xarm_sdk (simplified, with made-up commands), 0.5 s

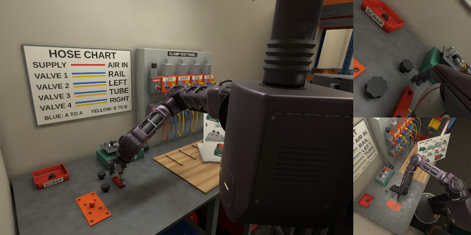R 451 -334 29, 0 0 -100, 71 -71 0, 81, tips 13 -9 104, 19 86 105, 5 88 105, -8 34 56, -18 32 50. Base. Camera 203 325 497, 4 -95 -30, -100 -5 4
arm.set_servo_cartesian([451.1, -334.2, 29.2, -180.0, 0.0, 44.9])
arm.set_gripper_position(850)
arm.move_thumb(12.7, -9.4, 103.5)
arm.move_index(19.5, 85.7, 105.4)
arm.move_middle(5.3, 88.5, 105.0)
arm.move_ring(-8.0, 33.7, 55.6)
arm.move_little(-17.8, 32.3, 49.8)
base.move(0.0, 0.0, 0.0)

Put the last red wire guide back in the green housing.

arm.set_servo_cartesian([450.7, -334.2, 14.2, -179.9, 0.1, 45.7])
arm.set_gripper_position(676)
arm.move_thumb(12.9, 3.0, 104.6)
arm.move_index(19.5, 82.7, 105.4)
arm.move_middle(5.2, 78.2, 105.0)
arm.move_ring(-8.1, 33.8, 55.0)
arm.move_little(-17.4, 32.5, 49.2)
base.move(0.1, 0.1, 0.0)
